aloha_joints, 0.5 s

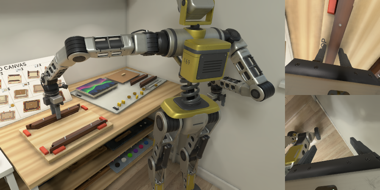R joints -52 12 5 135 0 -85 0, 112 -307 -16, -1 -20 -98, 11 -97 20, 110. L joints 69 95 -113 70 110 -50 87, 221 660 46, 0 1 -100, -87 -49 0, 40. Torso joints 484. Base. Camera -756 550 637, 83 -32 -46, -34 -94 4
[1.205, 1.652, -1.970, 1.216, 1.917, -0.878, 1.515, 0.37, -0.909, 0.205, 0.091, 2.356, -0.002, -1.482, -0.003, 1.00, 0.484, 0.000, 0.000, 0.000]

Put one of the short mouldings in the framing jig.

[1.227, 1.708, -1.896, 1.289, 1.831, -0.951, 1.555, 0.37, -0.909, 0.205, 0.091, 2.356, -0.002, -1.481, -0.004, 1.00, 0.485, 0.000, 0.000, 0.000]
